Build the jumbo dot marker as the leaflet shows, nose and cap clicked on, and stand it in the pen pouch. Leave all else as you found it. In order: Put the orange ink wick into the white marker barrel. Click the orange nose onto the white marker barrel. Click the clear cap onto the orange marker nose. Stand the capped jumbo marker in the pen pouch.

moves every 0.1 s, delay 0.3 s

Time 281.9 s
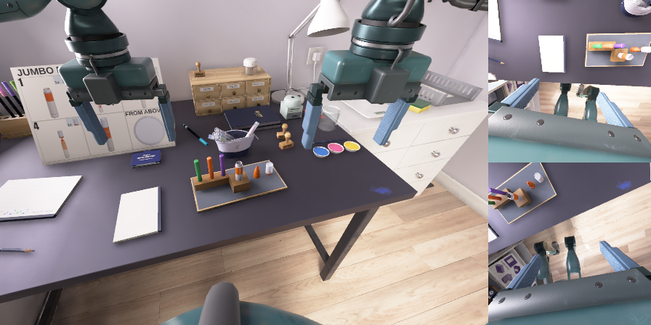C541 R540548314500600500600500509110e607505283 L452552324501600501600499509110e394509277

hold
B502499497
B512493485
B526485468
B537478454
B541476450
B536479455
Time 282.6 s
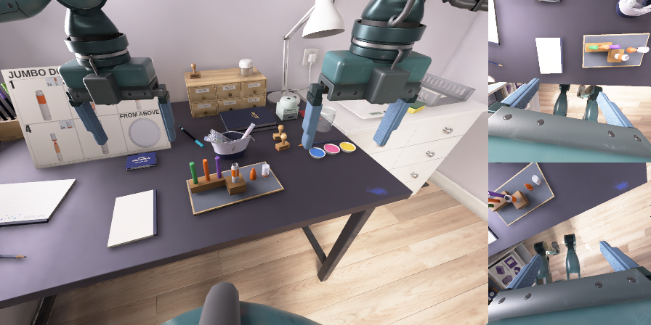C541 R540548314500600500600500509110e606505284 L453552324501600501600499509110e393509275

B525486469
B510494487
hold
hold
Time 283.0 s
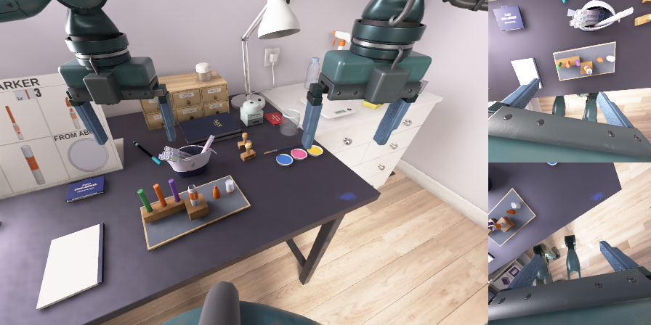C541 R540549314500600499600501509110e605505283 L452552323500600501600500509110e392508273

hold
hold
hold
L499501500500501500460
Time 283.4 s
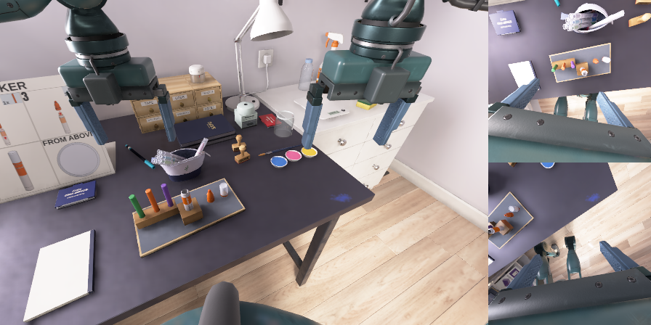C541 R540548314500600500600500509110e607505283 L452552324501600501600499509110e394509277

L496510500500504500460
L493520501500508500460
L488529502500512500460
L486535502500516500460
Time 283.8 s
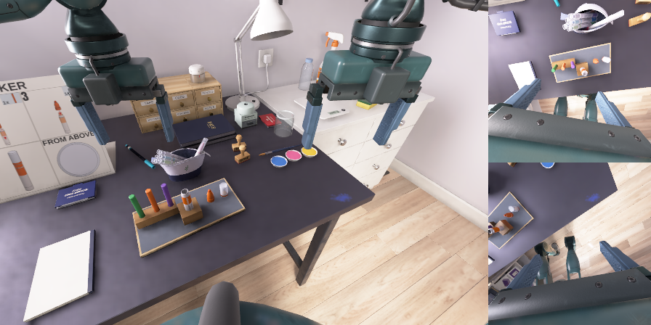C541 R540548314500600500600500509110e607505283 L452553324500600501600499508100e394509277

L485538501499517500460
L486536502499515500461e490516497
L489528502500512500500
L493519501500509500500
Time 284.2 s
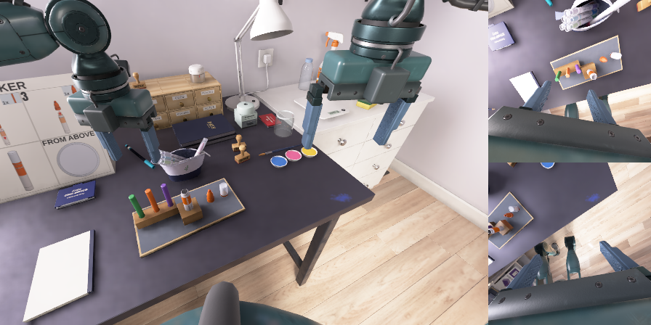C541 R540548314500600500600500509110e607505283 L448564324500600501600500492069e390515276

L496510500
hold
hold
hold
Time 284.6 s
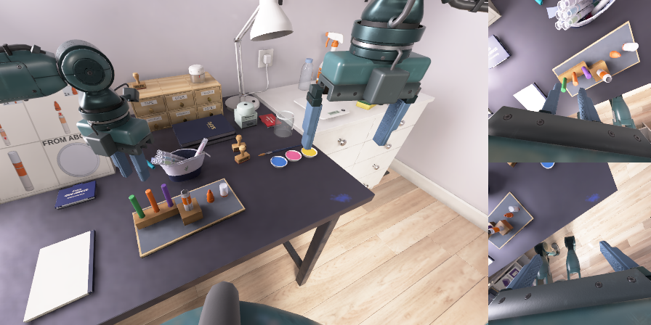C541 R540549314500600500600500509110e607505283 L443577325500600500596500473030e386521275

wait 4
L505509499500500500492
L509517497
L509521496
L507519497
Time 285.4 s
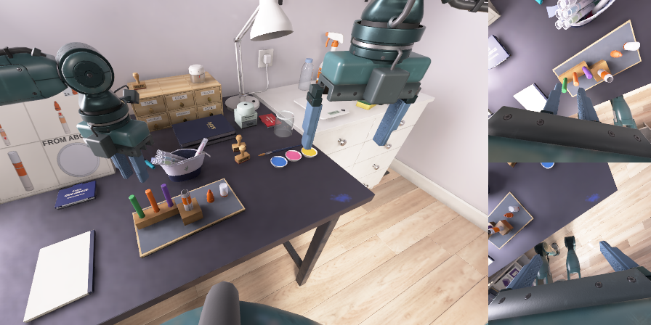C541 R540549314500600500600500509110e607505283 L443577325500600500596500473030e386522275

L504517499
L502514499
L501508500
hold
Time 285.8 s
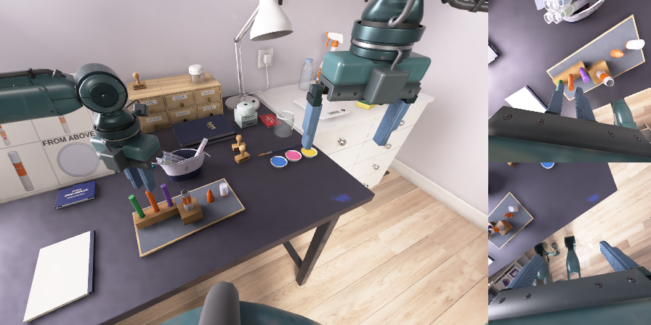C541 R540549314500600500600500509110e607505283 L446585324500600500596500473022e387525277

hold
L500499500500500500488
hold
hold
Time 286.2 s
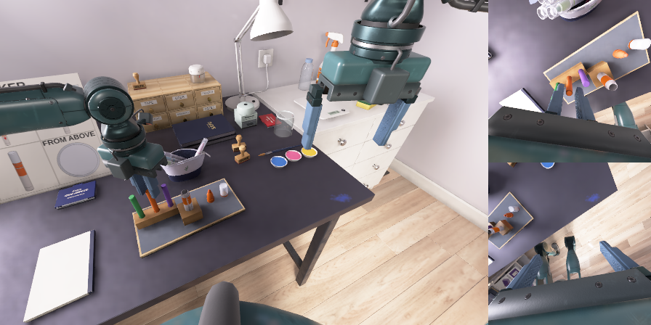C541 R540549314500600500600500509110e607505283 L447589324500600500596500473022e387526278

hold
L500500500500500500497
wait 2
L500487500
L500472500e501487497
L500459500e502480495
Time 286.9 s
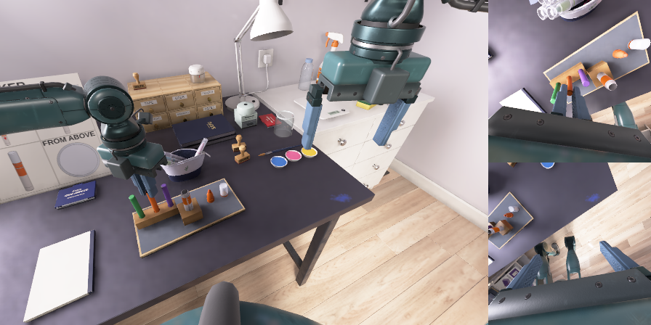C541 R540549314500600500600500509110e607505283 L447589324500600500596500473011e387526278

L501454500e504479496
L505455501
L512463501
L524477502
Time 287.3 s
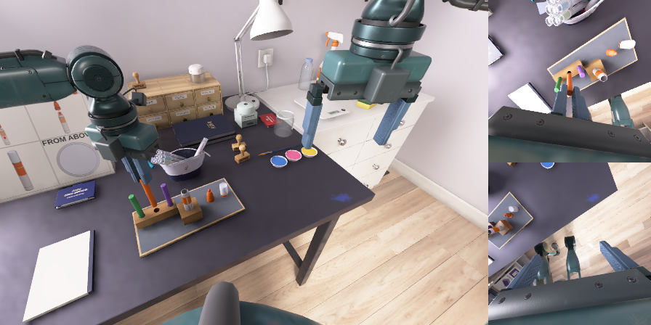C541 R540548314500600499600500509110e607505283 L447575324500600500596500473011e388521277

L534489502
L537496502
L532501502e523493515
L522507501
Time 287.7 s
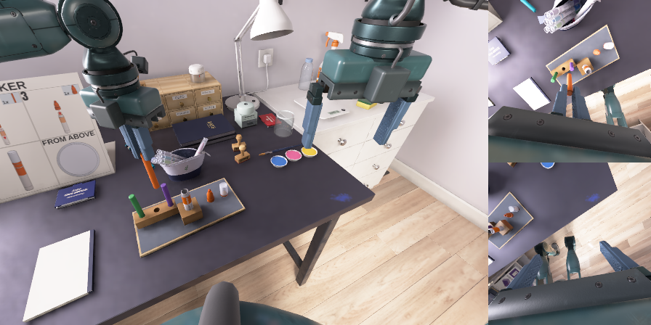C541 R540548314500600500600500509110e607505283 L454562324500600500596500473011e393514278

L511511501
L504509500
hold
hold
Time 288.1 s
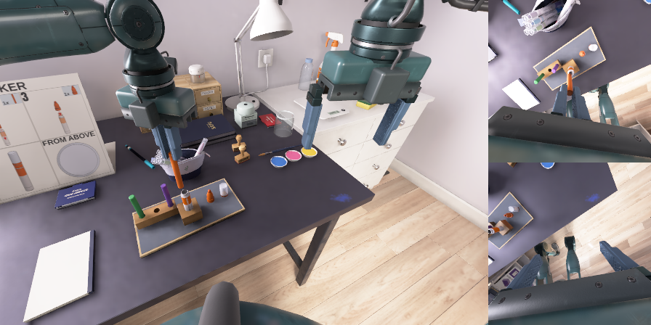C541 R540549314500600500600500509110e607505283 L466563325500600500596500473011e402512285

hold
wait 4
L500501500501500501500
L501502500
L501504500
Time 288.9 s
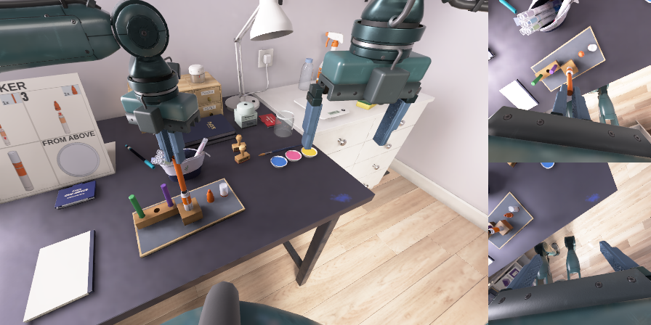C541 R540549314500600500600500509110e607505283 L466565325500600500596500473011e402513286

L501505500
L500506500
L500505500
L500503500
